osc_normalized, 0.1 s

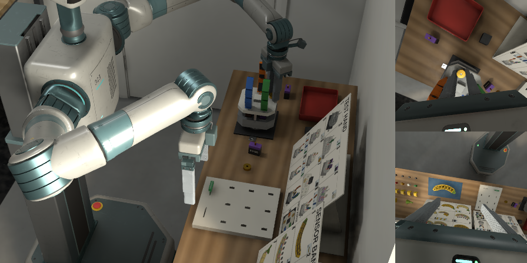R 483 -360 414, 0 0 -100, 0 100 0, 128. L 595 327 125, 0 0 -100, 60 -80 0, 26. Base. Camera 702 -1270 1435, -17 71 -68, 98 22 -1

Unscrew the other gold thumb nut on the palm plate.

[0.000, 0.000, 0.000, 0.000, 0.000, 0.000, -1.00, 0.000, 0.000, 0.000, 0.000, 0.000, 0.333, 1.00, 0.000, 0.000, 0.000]
